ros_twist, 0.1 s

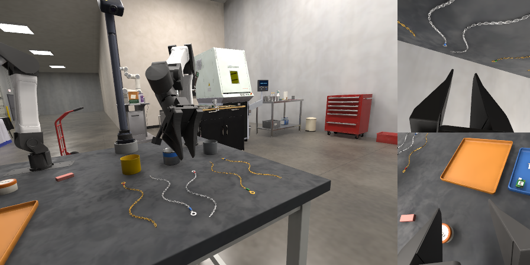R 305 -368 112, 64 51 -58, 60 -80 -5, 75. L 466 137 89, 72 14 -68, -23 97 -5, 32. Camera 890 -3 228, -91 38 -19, 39 92 -5

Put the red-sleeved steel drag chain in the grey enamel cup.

right_twist: {linear: {x: 0.000, y: 0.000, z: 0.000}, angular: {x: 0.00, y: 0.00, z: 0.00}}
right_gripper: {position: 0.075}
left_twist: {linear: {x: 0.074, y: -0.051, z: -0.114}, angular: {x: 0.09, y: 0.06, z: -0.09}}
left_gripper: {position: 0.032}
